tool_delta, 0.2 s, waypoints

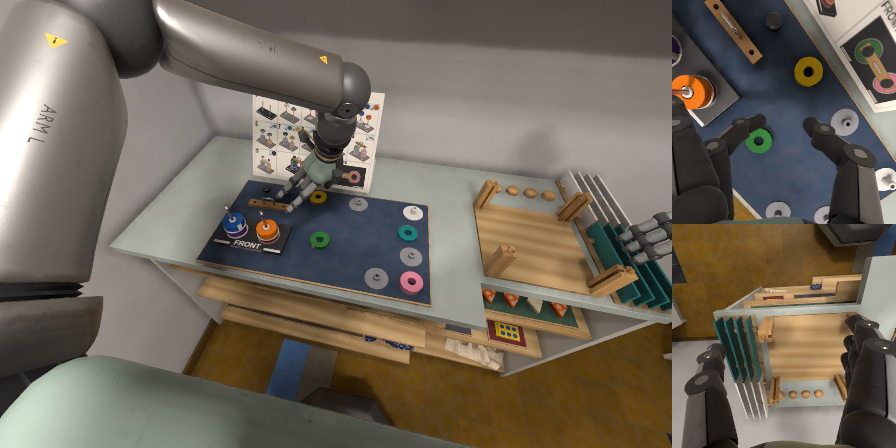R 576 355 232, 0 100 0, -98 0 20, 126, tips 0 -75 145, 23 74 147, 0 74 147, -23 74 147. L -48 458 503, -20 94 27, 81 1 58, 40, tips 0 30 145, 23 -101 131, 0 -27 147, -23 -102 130. Base. Head 12 50. Camera 595, 0 77 64, 100 0 0

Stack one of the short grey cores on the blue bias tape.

R500500500 L471589536499500501499t500499500i500499499m500500500r500500500 B500501500 E500500
